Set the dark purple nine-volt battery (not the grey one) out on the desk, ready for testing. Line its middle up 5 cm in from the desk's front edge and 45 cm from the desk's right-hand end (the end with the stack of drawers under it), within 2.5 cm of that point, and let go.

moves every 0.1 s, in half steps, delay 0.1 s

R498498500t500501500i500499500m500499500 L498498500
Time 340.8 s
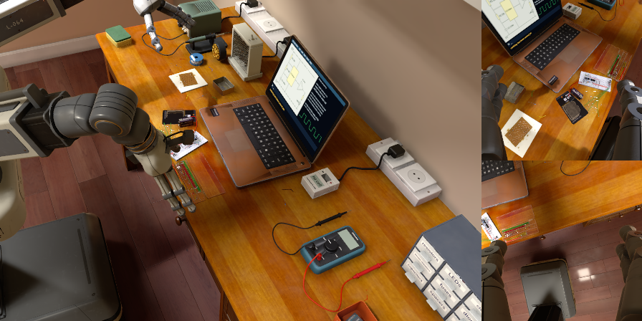C548 R481679395536591522522514404126t500425646i512574647m488574647e437633387 L464684533567561458447501415126t500575645i512426647m488426647e403652544

R497498508t500509500i500491500m500491500 L496498506
R495500522t500512500i500488500m500488500 L491498517500498500500
R493504545t500511500i500489500m500489500 L484498533500492500500
R490508567498498498500t500508499i500490499m500490499 L477498548500488500500
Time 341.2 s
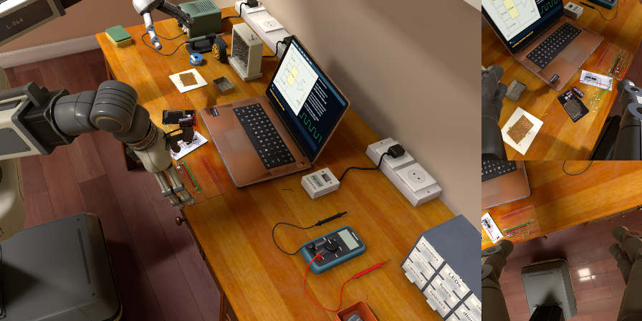C548 R480679400536591522522514404108t500437646i512562647m488562647e436634391 L462684537568561460449501414126t500575645i512426647m488426647e401652546

R491510585t500506500i500489500m500489500 L474496556500486500500
R496510592498498500500t500506500i500489500m500489500 L472496560500486500500
R498510596498498500500t500506500i500488500m500488500 L475498550500488500500
R501512600498498498500t500507500i500489500m500489500 L482498535500492500500
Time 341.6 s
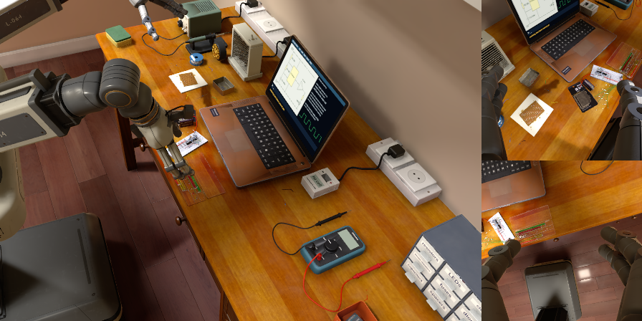C548 R479682419536591520524512404088t500444646i512549647m488549647e434636407 L457683549572561467458500409126t500575645i512426647m488426647e395652552

R499514602498498498500t500508500i500489500m500489500 L489498521
R497516602498498498500t500508500i500488500m500488500
R491520603498496498500t500509500i500488500m500488500
R485524603496496498500t500509500i500488500m500488500
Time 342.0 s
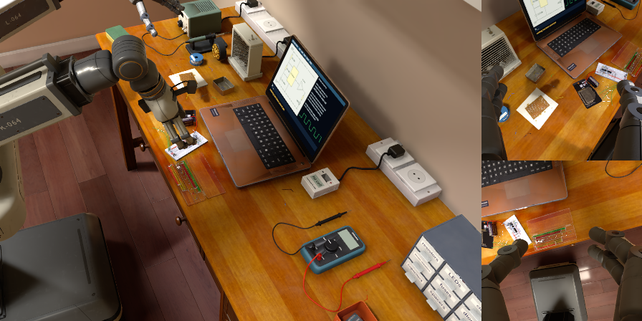C548 R479686441537591518525509404065t500454646i512535647m488535647e434640425 L456684552572561468459500409126t500575645i512426647m488426647e394652554

R479530602t500509500i500488500m500488500
R472534598498498500500t500511500i500494500m500494500
R468538594498496500500t500512500i500494500m500494500
R464540589498496498500t500512500
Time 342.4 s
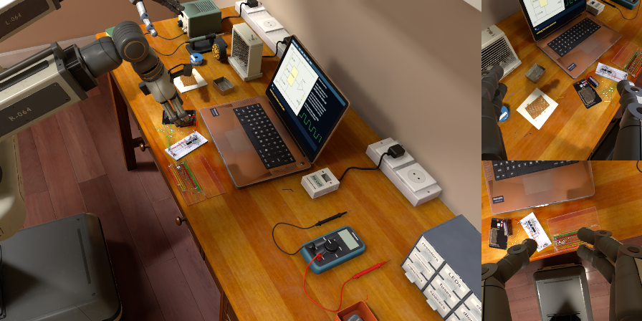C548 R473694463537592516527506404042t500466646i512525647m488525647e430645443 L456684552572561468459500409126t500575645i512426647m488426647e394652554

R461544585498496498500t500502499
R461546581498498500500t500507498i500493498m500493498
R465548578496498500500t500505500i500499500m500499500
R471548576t500507499i500496499m500496499
